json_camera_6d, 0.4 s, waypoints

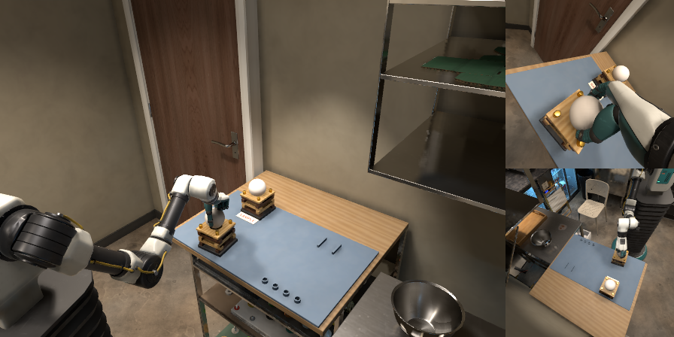R -141 181 1419, 5 87 49, 25 -48 84, 69, tips 15 5 124, 24 89 125, 6 88 125, -10 42 56, -22 42 51. Base. Camera 983, -5 -87 -48
{"arm": {"position": [-0.141, 0.181, 1.419], "rotation": [-0.967, -0.084, 0.242, 0.252, -0.483, 0.839], "gripper": 0.069, "thumb": [0.015, 0.005, 0.124], "index": [0.024, 0.089, 0.125], "middle": [0.006, 0.088, 0.125], "ring": [-0.010, 0.042, 0.056], "little": [-0.022, 0.042, 0.051]}, "base": [0.000, 0.000, 0.000]}

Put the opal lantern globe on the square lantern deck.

{"arm": {"position": [-0.141, 0.189, 1.424], "rotation": [-0.967, -0.084, 0.242, 0.252, -0.484, 0.838], "gripper": 0.054, "thumb": [0.016, 0.027, 0.123], "index": [0.023, 0.078, 0.125], "middle": [0.006, 0.076, 0.124], "ring": [-0.011, 0.042, 0.057], "little": [-0.022, 0.042, 0.051]}, "base": [0.000, 0.000, 0.000]}
